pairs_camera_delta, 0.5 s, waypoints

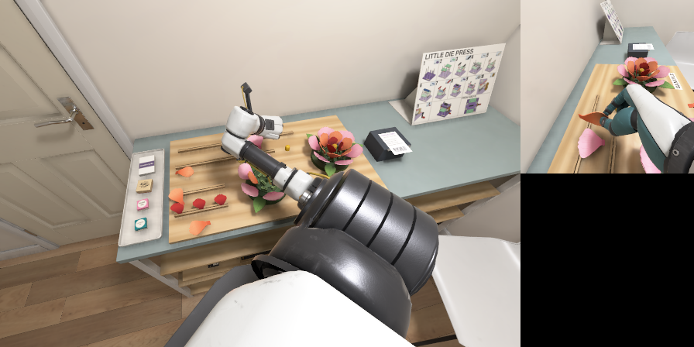R 29 -174 823, -11 -4 99, 99 -5 11, 0, tips 15 40 124, 17 52 125, 6 45 64, -10 43 56, -22 42 51. Base. Head -53 53. Camera 691, 0 -60 -80

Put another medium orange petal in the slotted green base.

position x=+7 y=+2 z=-4 rotation rx=+0.3 ry=+0.0 rz=+0.3 thumb thumb_x=+1 thumb_y=+7 thumb_z=-2 index index_x=+1 index_y=-6 index_z=-2 middle middle_x=+0 middle_y=+0 middle_z=+0 ring ring_x=+0 ring_y=+0 ring_z=+0 little little_x=+1 little_y=-1 little_z=+1 | base forward=+0 left=+0 turn_left=+0.0
